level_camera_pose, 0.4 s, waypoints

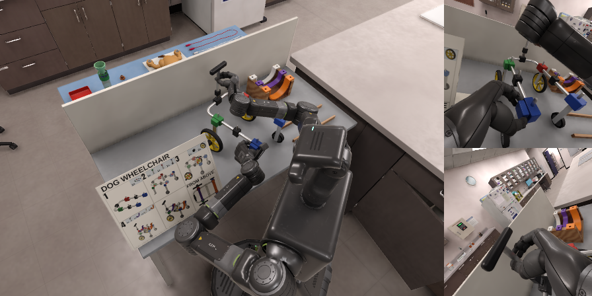R 16 845 1015, -75 24 62, 63 -1 77, 10, tips 16 34 124, 24 59 125, 7 59 125, -11 43 56, -22 42 51. L 166 985 725, 51 62 60, 77 0 -64, 32, tips 15 -24 124, 23 -71 125, 5 -70 125, -9 -41 58, -21 -40 52. Base. Camera 1179, 3 81 59, 100 -3 0
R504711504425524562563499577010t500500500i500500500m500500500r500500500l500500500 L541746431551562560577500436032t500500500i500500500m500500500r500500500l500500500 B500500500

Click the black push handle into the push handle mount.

R504714504425524562564499577000t501516494i499493497m499491496 L541746431551562560576500436017t503469489i498515496m501514495r499499498
